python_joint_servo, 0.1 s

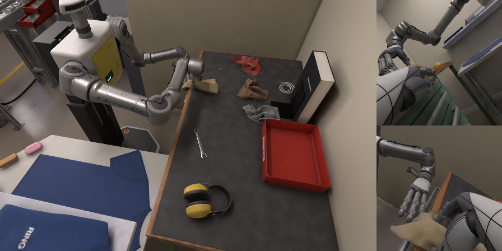R joints 77 22 -72 98 82 -54 2, 541 179 941, -9 0 -100, 4 100 0, 46, tips 14 20 134, 24 82 135, 7 82 135, -11 80 131. L joints -5 30 13 111 105 -83 -68, 445 269 812, 15 -62 -77, -18 74 -64, 38, tips 31 -105 101, 29 -152 108, 5 -166 110, -19 -156 105. Torso joints 718. Base. Camera 727 -835 1820, -14 61 -78, 98 21 -1
right.servo_j([1.339, 0.386, -1.252, 1.716, 1.436, -0.946, 0.042])
right.gripper.move(0.046)
right.move_thumb(0.014, 0.020, 0.134)
right.move_index(0.024, 0.082, 0.135)
right.move_middle(0.007, 0.082, 0.135)
right.move_ring(-0.011, 0.080, 0.131)
left.servo_j([-0.084, 0.518, 0.220, 1.932, 1.841, -1.451, -1.192])
left.gripper.move(0.038)
left.move_thumb(0.031, -0.105, 0.101)
left.move_index(0.029, -0.152, 0.108)
left.move_middle(0.005, -0.166, 0.110)
left.move_ring(-0.019, -0.156, 0.105)
torso.move(0.718)
base.move(0.000, 0.000, 0.000)

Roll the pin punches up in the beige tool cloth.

right.servo_j([1.336, 0.385, -1.253, 1.715, 1.435, -0.945, 0.040])
right.gripper.move(0.031)
right.move_thumb(0.015, 0.028, 0.133)
right.move_index(0.025, 0.078, 0.135)
right.move_middle(0.007, 0.081, 0.135)
right.move_ring(-0.011, 0.080, 0.132)
left.servo_j([-0.084, 0.513, 0.212, 1.940, 1.832, -1.443, -1.186])
left.move_thumb(0.031, -0.104, 0.101)
left.move_index(0.029, -0.155, 0.104)
left.move_middle(0.005, -0.165, 0.111)
